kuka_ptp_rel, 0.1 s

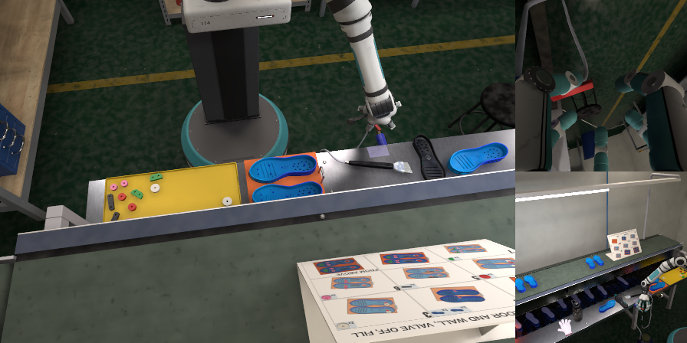R joints -45 68 78 50 46 -129, 388 523 18, -39 39 -84, -59 60 55, 70, tips 0 -48 148, 38 -13 146, 24 32 147, -24 33 147, -39 -13 147. Torso joints 764. Base. Camera 1037 -17 1035, -43 6 -90, 15 99 0

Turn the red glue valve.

PTP_REL {A1 -0.21, A2 0.25, A3 -0.54, A4 -0.09, A5 0.09, A6 0.39}
GRIP(55.5)
SET_thumb({thumb_x 0.0, thumb_y 1.8, thumb_z 0.0})
